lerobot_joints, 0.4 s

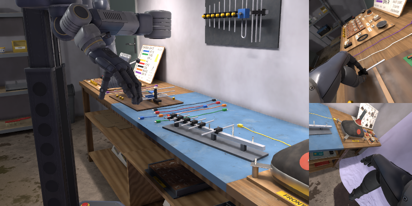R joints 5 88 87 124 -55 -104 -103, 291 -459 264, 0 0 -100, 94 -34 0, 96, tips 15 -12 123, 21 106 124, 4 106 125, -13 107 122, -28 104 102. L joints 76 25 13 76 -23 -64 40, 78 732 59, 10 12 -99, 57 -82 -4, 5, tips 15 -32 124, 16 -60 125, 7 -43 67, -9 -40 59, -21 -40 54. Torso joints 582. Base. Camera 464 -1270 452, -9 97 -24, 100 9 -4
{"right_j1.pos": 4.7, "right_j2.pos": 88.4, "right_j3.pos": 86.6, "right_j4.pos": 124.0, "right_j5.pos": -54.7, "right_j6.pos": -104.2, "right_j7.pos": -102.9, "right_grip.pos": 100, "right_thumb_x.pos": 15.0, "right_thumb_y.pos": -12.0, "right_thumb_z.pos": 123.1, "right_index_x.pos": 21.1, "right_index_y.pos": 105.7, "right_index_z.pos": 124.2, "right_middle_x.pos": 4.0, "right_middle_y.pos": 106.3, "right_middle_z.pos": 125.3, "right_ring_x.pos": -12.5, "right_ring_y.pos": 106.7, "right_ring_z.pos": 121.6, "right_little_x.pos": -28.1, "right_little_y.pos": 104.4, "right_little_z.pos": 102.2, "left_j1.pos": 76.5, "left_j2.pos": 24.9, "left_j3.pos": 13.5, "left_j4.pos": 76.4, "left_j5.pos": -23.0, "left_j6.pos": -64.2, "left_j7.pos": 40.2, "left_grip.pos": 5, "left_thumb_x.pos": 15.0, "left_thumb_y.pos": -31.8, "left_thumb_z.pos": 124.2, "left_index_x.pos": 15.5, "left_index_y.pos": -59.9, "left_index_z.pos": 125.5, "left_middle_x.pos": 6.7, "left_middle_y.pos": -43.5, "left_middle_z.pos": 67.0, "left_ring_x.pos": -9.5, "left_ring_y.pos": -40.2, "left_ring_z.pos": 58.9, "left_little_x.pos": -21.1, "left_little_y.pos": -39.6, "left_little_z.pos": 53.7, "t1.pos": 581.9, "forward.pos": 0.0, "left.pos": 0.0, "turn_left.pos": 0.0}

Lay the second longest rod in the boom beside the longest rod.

{"right_j1.pos": 4.7, "right_j2.pos": 88.4, "right_j3.pos": 86.6, "right_j4.pos": 124.0, "right_j5.pos": -54.7, "right_j6.pos": -104.3, "right_j7.pos": -102.9, "right_grip.pos": 100, "right_thumb_x.pos": 14.9, "right_thumb_y.pos": -12.0, "right_thumb_z.pos": 123.1, "right_index_x.pos": 21.1, "right_index_y.pos": 105.6, "right_index_z.pos": 124.3, "right_middle_x.pos": 3.9, "right_middle_y.pos": 106.3, "right_middle_z.pos": 125.3, "right_ring_x.pos": -12.6, "right_ring_y.pos": 106.7, "right_ring_z.pos": 121.6, "right_little_x.pos": -28.2, "right_little_y.pos": 104.3, "right_little_z.pos": 102.2, "left_j1.pos": 76.4, "left_j2.pos": 25.1, "left_j3.pos": 13.5, "left_j4.pos": 76.9, "left_j5.pos": -22.9, "left_j6.pos": -64.9, "left_j7.pos": 39.8, "left_grip.pos": 0, "left_thumb_x.pos": 16.2, "left_thumb_y.pos": -42.3, "left_thumb_z.pos": 121.3, "left_index_x.pos": 16.9, "left_index_y.pos": -49.6, "left_index_z.pos": 122.1, "left_middle_x.pos": 6.8, "left_middle_y.pos": -44.5, "left_middle_z.pos": 63.0, "left_ring_x.pos": -10.5, "left_ring_y.pos": -41.9, "left_ring_z.pos": 56.7, "left_little_x.pos": -21.1, "left_little_y.pos": -40.5, "left_little_z.pos": 52.1, "t1.pos": 581.9, "forward.pos": 0.0, "left.pos": 0.0, "turn_left.pos": 0.0}
